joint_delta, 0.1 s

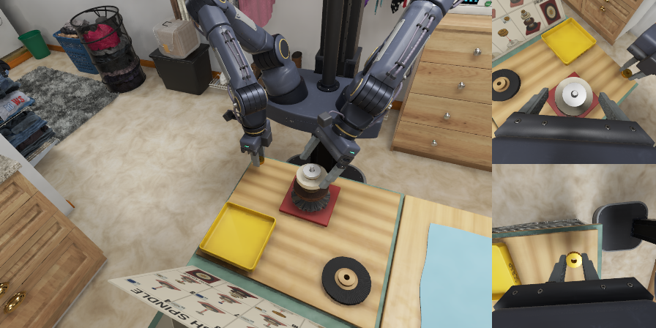R joints -1 40 27 99 -41 61 -41, 459 -81 70, 0 0 -100, -100 0 0, 29. L joints -12 20 -5 108 10 28 130, 511 108 151, 40 -41 -82, -71 -71 0, 98. Torso joints 510. Base. Camera 1016 240 752, -56 -38 -74, -44 89 -12

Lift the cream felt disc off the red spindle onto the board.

R500500500500500500500472 L507519506503509477489500 B500500500
